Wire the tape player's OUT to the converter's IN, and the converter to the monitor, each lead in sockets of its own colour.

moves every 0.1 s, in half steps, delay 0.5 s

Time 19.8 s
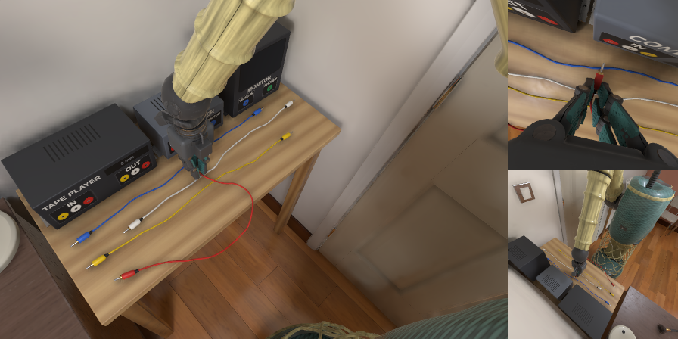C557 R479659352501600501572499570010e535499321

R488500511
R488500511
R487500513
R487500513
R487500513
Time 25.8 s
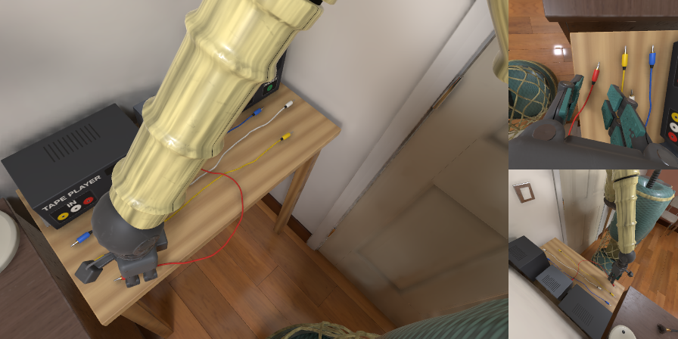C557 R460656292487599502459493591026e532500320

R500520500
R500512500
R500506500
R500506500500500500474
hold
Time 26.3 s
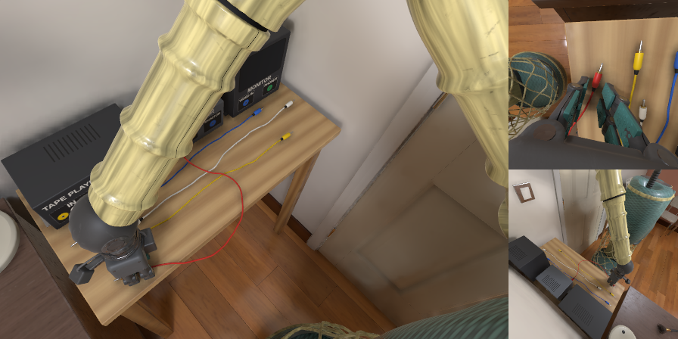C557 R458665292499600499457500590026e526514330

hold
hold
hold
hold
hold
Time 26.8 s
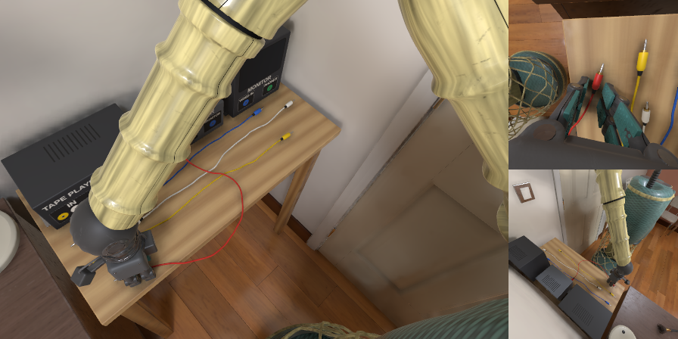C557 R458666292500600500457500590010e525515330

hold
R500496500
R500484500498502502500
R502466506496506504500
R503454512492510508500
R505450518487516513500
R505452524483522517500
R505456530481524519500e569482553
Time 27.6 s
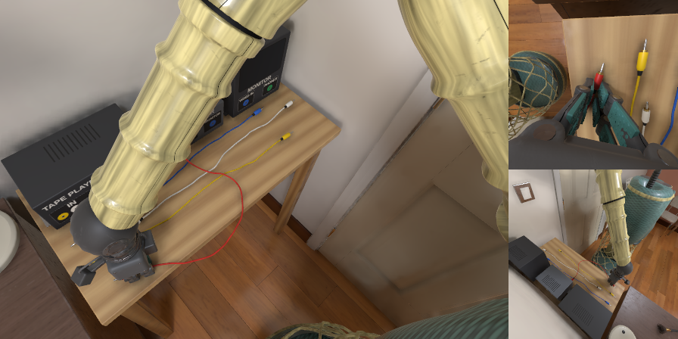C557 R458665292499600499458500591010e526514330

R507466530483526519500e562484545
R506478534487528519500
R506488534489528517500
R508494534491530514500
R508496538495532512500
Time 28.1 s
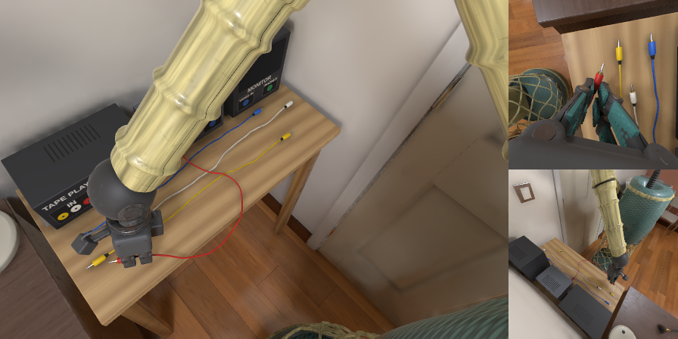C557 R459651298483598487475509596010e541507340

R508498540498534508500
R508500542500536504500
R510500542500536500500
R510500544502536498500
R510500544502534492500
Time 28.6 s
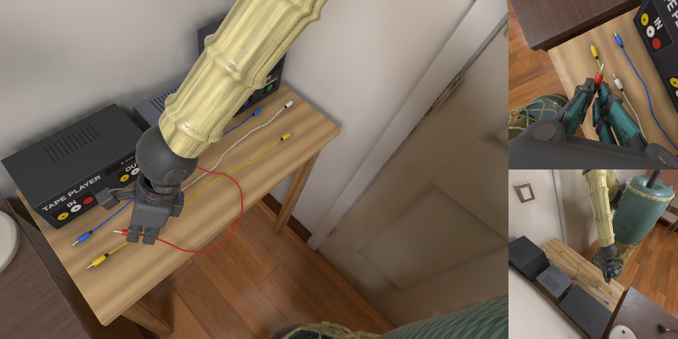C557 R462649309465593486502515599010e550499339

R510500540501534488500
R510502536501532484500
R512506534499528482500
R509510532497526478500
R509518532495526476500e489526529
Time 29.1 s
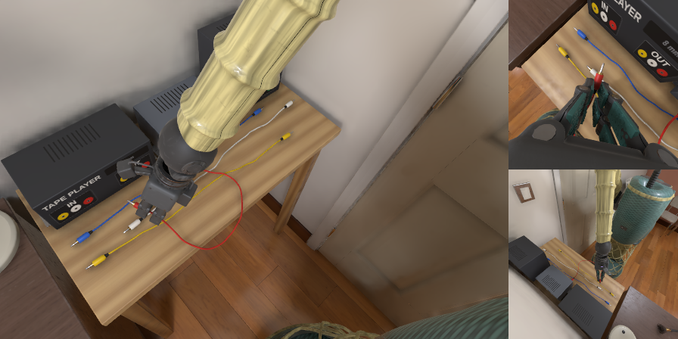C557 R464649319464593497532515594010e546491323

R507522532495526474500e485532533
R507524528493524474500
R503526524493520480500
R499528522495514486500
R495522518498508492500
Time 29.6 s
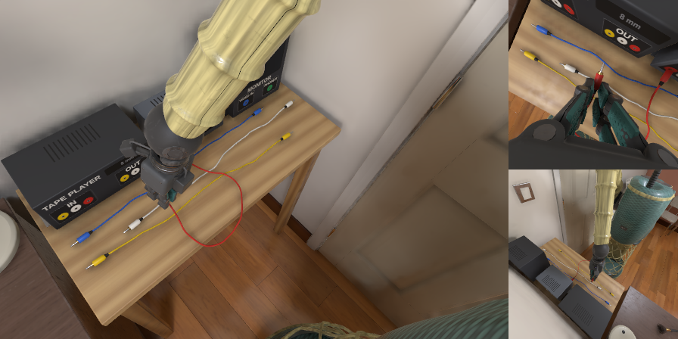C557 R467651328482598503558508581010e543494324

R493514512
R494506506
R496502502500500500500
hold
hold
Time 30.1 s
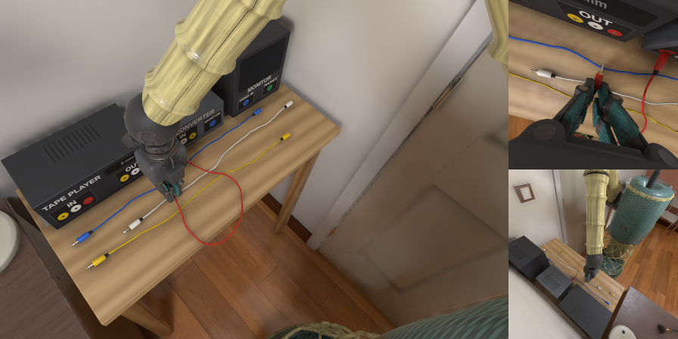C557 R467658335499600499571501570010e539503332

R500500500
hold
hold
R496498504
R490498508502500498500
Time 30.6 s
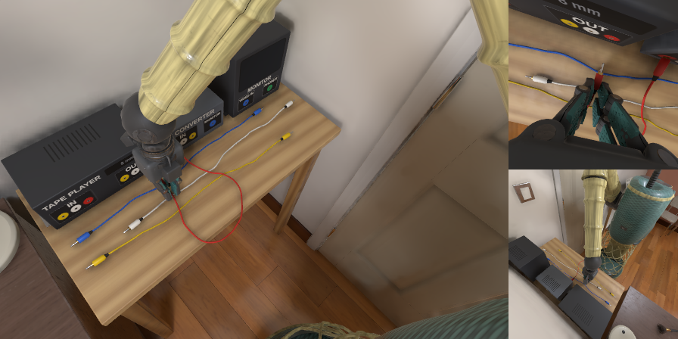C557 R466659336499600499571501570010e538504333

R485500515
R479500519
R479500519502500500500
R481500517
R485500515
R487500513
R489500513
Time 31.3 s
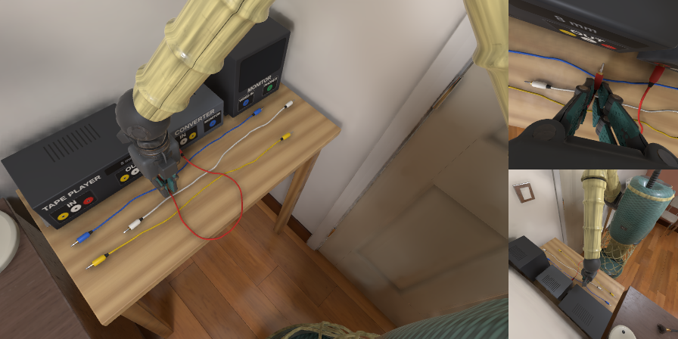C557 R463659339500600500571500570010e537506334

R489498513
R487498513
R487498515
R487500513
R490500510
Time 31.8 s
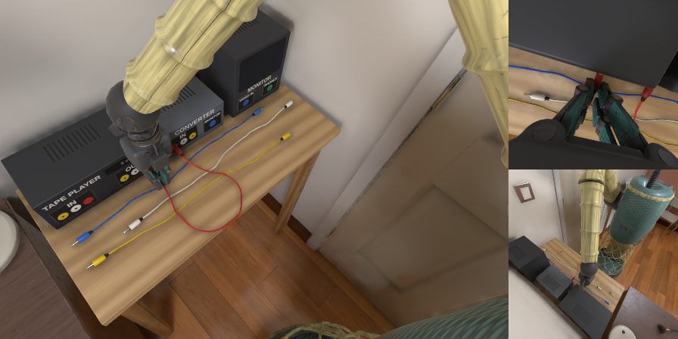C557 R459659343500600501571499570010e535508335

hold
R490500510
hold
hold
R494500504
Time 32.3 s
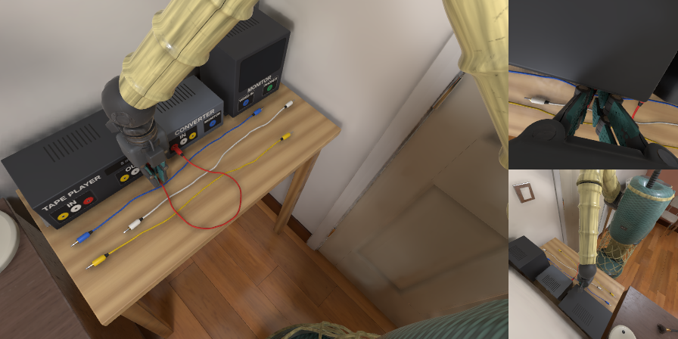C557 R458659344501600500571499570010e535510336

R498500498502500502510
R498500498502500502506
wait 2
R502498498
R502490498
R502480496500498502500
R504468492502494506500e526478501
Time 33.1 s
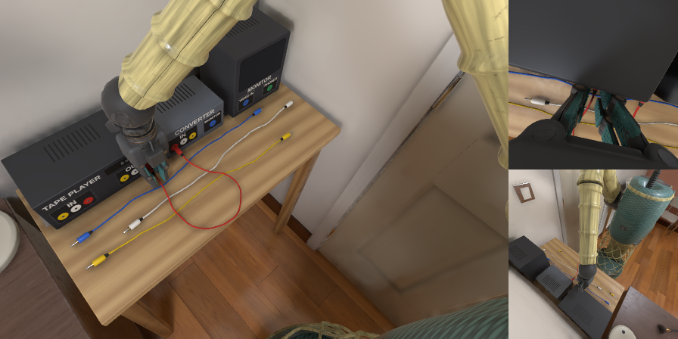C557 R457659344501600501572499570016e534509335

R505460488502488510500e534468498
R505462484505482514500e532464491
R505472482507476518528
R503482480511472518500
R503484482513472517500
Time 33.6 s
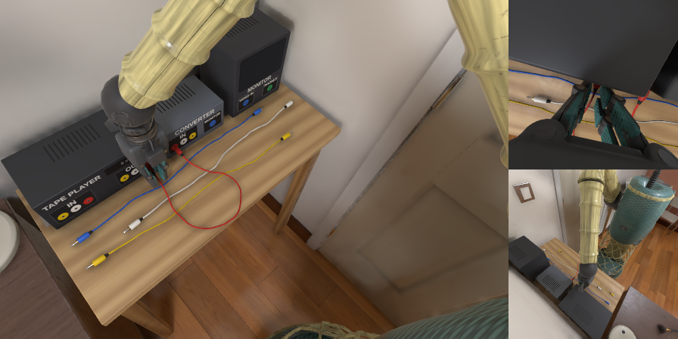C557 R458655343498600502570500571016e537506335

R501490482515470513500
R499494484516470509500
R495498484516470505500
R495500484516468503500
R497500486516468499500
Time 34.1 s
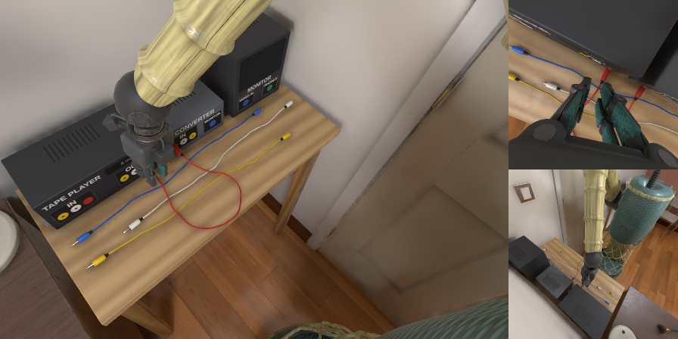C557 R459648339484598507554503584039e544497329

R497500486514470493500
R495500488514470491500
R496500490514470491500
R495500486514470491500e496502498
R495498486512470489500e498504502
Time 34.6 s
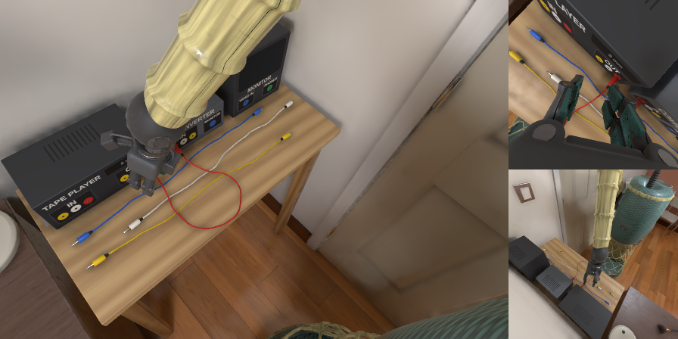C557 R458647335474596514527493596044e540492316

R497500486512468489500e496504498
R499500484512468489500
R499500482510468490500
R499500484510468490500
R499500484505468488500
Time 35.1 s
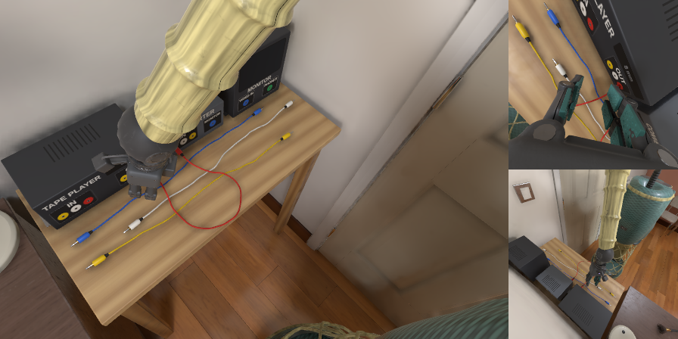C557 R457647331477595520498479598044e538493314

R499500480501468488500
R499504484498466490500
R501510482496466492500
R499514482492466494500
R499518484490470496500
